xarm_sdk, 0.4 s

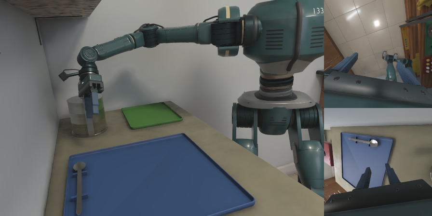R 322 -667 144, 49 20 -85, -49 -74 -46, 41. L 380 373 241, 0 0 -100, 0 -100 0, 110. Base. Camera 1015 -265 388, -93 -21 -30, -20 98 -7
right.set_servo_cartesian([321.5, -667.1, 143.8, -151.5, -15.1, -41.6])
right.set_gripper_position(318)
left.set_servo_cartesian([380.3, 373.5, 241.2, 180.0, 0.0, 0.1])
left.set_gripper_position(850)
base.move(0.0, 0.0, 0.0)

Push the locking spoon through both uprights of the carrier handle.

right.set_servo_cartesian([383.5, -665.8, 111.2, -162.0, -24.8, -11.3])
left.set_servo_cartesian([380.2, 373.5, 241.2, 180.0, 0.0, 0.1])
base.move(0.1, 0.1, 0.0)
